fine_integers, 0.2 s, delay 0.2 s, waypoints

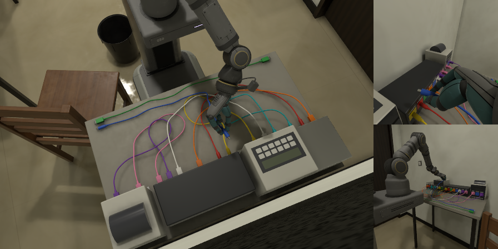R 612 11 169, 65 6 -76, 10 -99 0, 2, tips 13 29 104, 13 48 106, 6 38 53. Base. Camera 845 -157 974, -34 9 -94, 37 93 -5
61200,1061,16941,-29135,-1483,-10738,171,1315,2903,10399,1324,4843,10563,577,3825,5301,0,0,0

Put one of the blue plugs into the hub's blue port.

59801,-7730,10620,-29407,-515,-10824,24,1461,3807,10125,1510,3882,10240,576,3825,5288,9,1,0
